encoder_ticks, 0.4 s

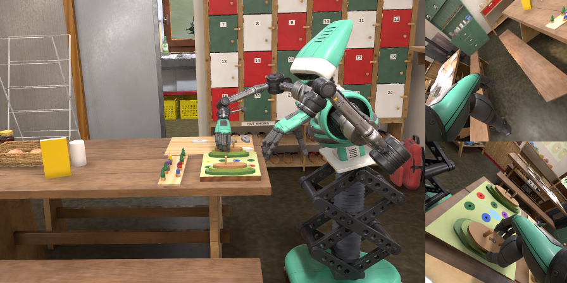R joints 119 67 -115 100 128 -60 -68, 498 -231 65, 0 0 -100, 6 100 0, 45, tips 15 16 124, 21 77 126, 4 76 125, -13 74 122, -28 73 109. L joints -26 71 85 105 88 -98 -4, 374 544 285, -1 0 -100, -100 0 1, 96, tips 15 12 123, 21 -106 124, 4 -106 125, -13 -107 122, -28 -104 102. Torso joints 153. Base. Camera 626 1753 693, -3 -96 -29, -100 4 -3
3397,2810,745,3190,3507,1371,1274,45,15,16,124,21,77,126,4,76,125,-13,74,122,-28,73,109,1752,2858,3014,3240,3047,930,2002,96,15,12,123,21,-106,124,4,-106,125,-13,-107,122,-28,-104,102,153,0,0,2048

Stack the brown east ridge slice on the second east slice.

3396,2810,745,3189,3506,1371,1274,58,15,8,124,21,84,125,4,83,125,-13,83,122,-28,82,109,1752,2858,3014,3240,3047,930,2002,96,15,12,123,21,-106,124,4,-106,125,-13,-107,122,-28,-104,102,153,0,0,2048
